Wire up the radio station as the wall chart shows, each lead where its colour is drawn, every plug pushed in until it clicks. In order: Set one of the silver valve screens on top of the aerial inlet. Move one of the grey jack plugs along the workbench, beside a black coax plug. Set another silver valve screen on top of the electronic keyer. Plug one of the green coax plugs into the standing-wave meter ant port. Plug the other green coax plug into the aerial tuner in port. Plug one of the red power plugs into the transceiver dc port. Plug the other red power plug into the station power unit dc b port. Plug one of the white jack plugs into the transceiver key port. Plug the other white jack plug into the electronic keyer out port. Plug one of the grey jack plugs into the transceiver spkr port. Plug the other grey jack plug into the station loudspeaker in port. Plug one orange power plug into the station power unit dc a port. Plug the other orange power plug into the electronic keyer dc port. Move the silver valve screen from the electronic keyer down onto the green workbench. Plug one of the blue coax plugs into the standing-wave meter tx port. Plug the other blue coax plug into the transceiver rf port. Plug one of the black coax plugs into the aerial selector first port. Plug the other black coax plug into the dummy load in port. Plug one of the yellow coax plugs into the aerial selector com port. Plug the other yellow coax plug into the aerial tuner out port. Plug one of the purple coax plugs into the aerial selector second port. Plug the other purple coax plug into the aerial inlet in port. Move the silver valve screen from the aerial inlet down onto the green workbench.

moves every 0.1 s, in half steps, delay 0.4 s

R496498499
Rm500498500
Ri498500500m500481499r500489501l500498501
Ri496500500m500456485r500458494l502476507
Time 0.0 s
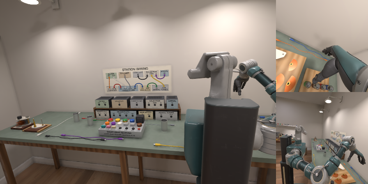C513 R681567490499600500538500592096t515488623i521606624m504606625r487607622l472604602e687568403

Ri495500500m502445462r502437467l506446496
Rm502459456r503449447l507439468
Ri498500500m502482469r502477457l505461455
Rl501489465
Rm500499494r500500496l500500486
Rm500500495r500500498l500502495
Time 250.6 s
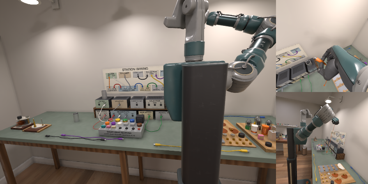C513 R589485492454577544579513560000t519536605i519556607m506545563r490543556l478542550e658474416

Rt500509495i502489493r500501499
Rm500500499
Rt501510495m500500501r500500501l501500501
hold
B499501500
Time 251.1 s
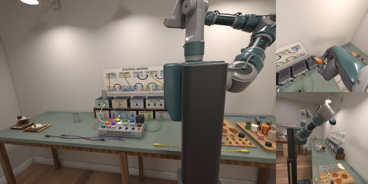C513 R584486487455577545581514557000t519536606i519556608m506546561r490544554l478542550e656472416

B492505501
Rt503511494r500499500 B479513502
B466522504
B460526505
B464523504
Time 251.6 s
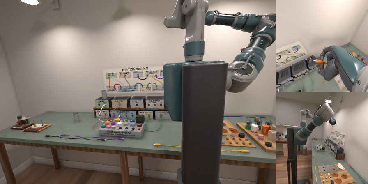C513 R584487487455577544581514558000t517535606i523555607m506546562r490544556l478543550e656472416

B476515503
Rt504511494i498489493l500499500 B491506501
B501503500
B504505500
Ri502491494 B502512500
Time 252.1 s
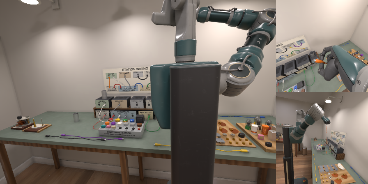C513 R567486471455577544580513559000t518535606i523555607m506546562r490543556l478543550e642471404

B500518500
B499524500
B499528500
B500533500
B500536499
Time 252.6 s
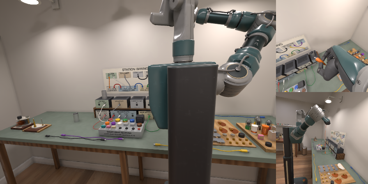C513 R566487474454577544580515559001t520535606i519555607m506546562r490543556l478542550e638472404

B500540499
B500544500
B501549500
B501553500
B500556499
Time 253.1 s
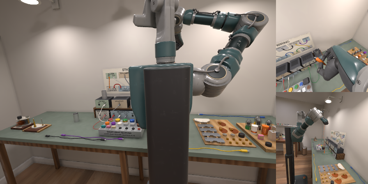C513 R550487476454577544580514559001t520535605i519556607m506546562r490543556l478542550e624471406

B500559500
B500562500
B501565500
B501567499
B501570499
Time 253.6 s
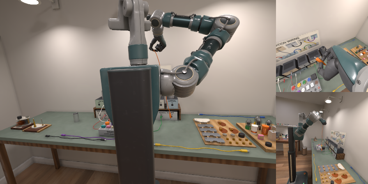C513 R524487482454577544580514558001t520535605i519556607m506546562r490543556l478542550e599471411

B500572500
B500574500
Rt500511495i502490494 B500575500
B501576499
B501577499
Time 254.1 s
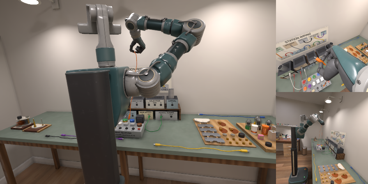C513 R491487488454577544580514558001t520535605i519556607m506546562r490543556l478542550e566471418

B501578499
B500578500
B500578500
B500578500
B501577499
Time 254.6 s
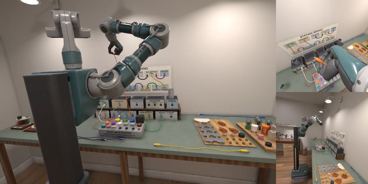C513 R453486496454577544580514558000t520535606i519556607m506546562r490543556l478542550e529472425

B501576500
B501574500
B500573500
B500571499
B500570499
